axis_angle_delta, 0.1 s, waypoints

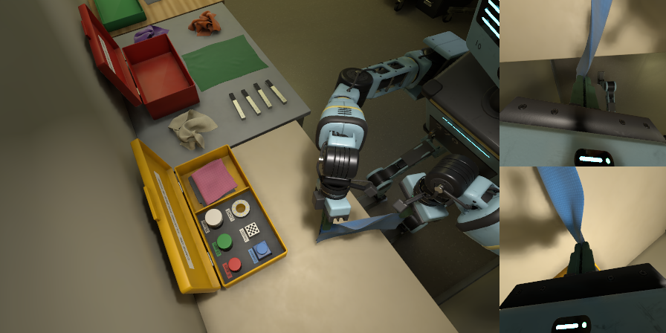R 677 19 940, 20 35 -92, 32 86 40, 2. L 477 91 944, 2 1 -100, -30 -95 -2, 2. Base. Camera 928 125 1651, -19 -45 -87, -88 46 -5

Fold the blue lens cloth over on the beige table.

right position: 0.6 2.5 -0.7; rotation: 0.27 -0.16 0.95 13.4; gripper: 0.0
left position: -0.8 -2.1 -0.6; rotation: 0.08 -0.08 0.99 13.3; gripper: 0.0
base: 0.0 0.1 0.0
